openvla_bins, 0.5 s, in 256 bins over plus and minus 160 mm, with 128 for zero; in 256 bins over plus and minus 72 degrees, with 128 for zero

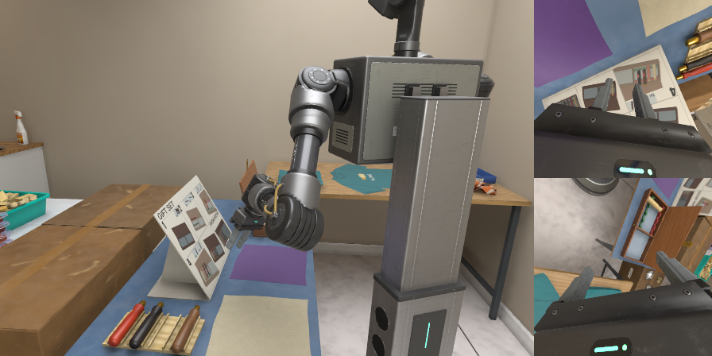R 393 -267 1640, -39 92 0, -73 -31 -60, 110. L -101 209 1078, -48 84 25, -59 -10 -80, 37. Base. Camera 622, 1 -96 -27

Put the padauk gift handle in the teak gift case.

128 128 128 128 128 128 255 94 152 48 100 129 124 85 128 128 128
